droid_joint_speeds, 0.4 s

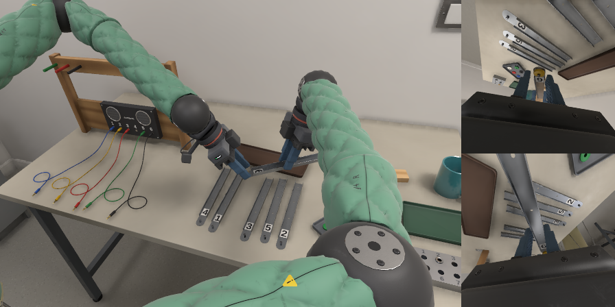R joints 88 12 -93 70 108 -92 -107, 845 105 146, -33 9 -94, -25 -97 0, 23. L joints 109 47 -122 124 60 -48 -118, 734 134 151, 48 -26 -84, 47 88 0, 31. Torso joints 655. Camera 445 -411 679, 33 72 -61, 88 -47 -8

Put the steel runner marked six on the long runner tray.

[-0.01, -0.03, 0.01, -0.04, 0.00, 0.01, 0.06, 1.00, 0.05, 0.22, 0.04, 0.30, -0.34, -0.07, 0.23, 0.72, 0.000]
